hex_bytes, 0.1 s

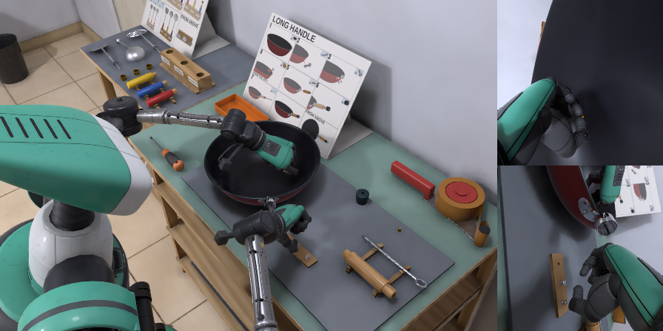R 45 901 704, 47 88 -2, 15 -6 99, 8, tips 18 31 106, 18 63 108, 6 43 74, -10 40 66, -22 39 59. L 31 927 966, 26 89 38, -83 0 55, 0, tips 17 -35 106, 19 -54 108, 7 -44 67, -10 -42 59, -22 -40 54. Base. Camera 952, -5 68 73, 100 8 0

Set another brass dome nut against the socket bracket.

800800800800800800EB98008008008008008008008008008008008008008008008408597D97F58E5803FFF800800800800800800800800800800800800800800800800800800
